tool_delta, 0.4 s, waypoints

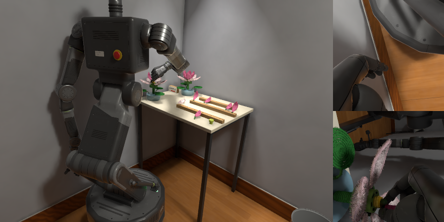R -96 348 1516, -65 72 26, -43 -6 -90, 0, tips 15 35 125, 16 56 126, 7 45 63, -10 42 56, -22 42 51. L -565 841 1034, -34 73 -59, -24 -67 -70, 96, tips 15 12 123, 21 -106 124, 4 -106 125, -13 -107 122, -28 -104 102. Base. Camera 1256, 1 36 93, 100 -3 0

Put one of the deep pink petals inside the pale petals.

R502500501500500500499t501512497i502489497m500499500r500500500l501499500 L500500500500500500500 B500500500
